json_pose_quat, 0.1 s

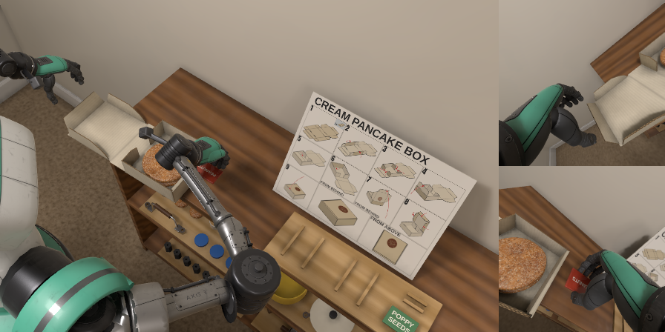R 528 -34 868, 0 0 -100, 100 5 0, 41, tips 15 18 124, 21 73 125, 4 74 125, -13 73 122, -27 71 109. L 478 420 899, 8 -1 -100, -100 3 -8, 74, tips 15 -2 125, 21 -91 125, 4 -91 125, -13 -92 122, -28 -94 108. Base. Camera 13 -578 1948, 45 35 -82, 61 -79 0
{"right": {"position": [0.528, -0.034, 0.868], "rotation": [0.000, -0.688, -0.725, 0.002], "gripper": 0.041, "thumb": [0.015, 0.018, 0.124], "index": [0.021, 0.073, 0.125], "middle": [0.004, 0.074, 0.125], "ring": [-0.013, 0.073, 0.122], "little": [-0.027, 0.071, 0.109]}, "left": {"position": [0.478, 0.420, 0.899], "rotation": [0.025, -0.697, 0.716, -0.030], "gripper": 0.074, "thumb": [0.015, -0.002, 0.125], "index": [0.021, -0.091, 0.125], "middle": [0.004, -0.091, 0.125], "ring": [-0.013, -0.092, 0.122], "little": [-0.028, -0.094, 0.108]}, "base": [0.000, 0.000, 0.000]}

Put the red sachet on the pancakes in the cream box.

{"right": {"position": [0.517, 0.018, 0.864], "rotation": [-0.001, -0.685, -0.728, 0.000], "gripper": 0.026, "thumb": [0.015, 0.029, 0.122], "index": [0.021, 0.067, 0.124], "middle": [0.004, 0.071, 0.124], "ring": [-0.013, 0.072, 0.122]}, "left": {"position": [0.478, 0.420, 0.898], "thumb": [0.015, -0.003, 0.125]}}
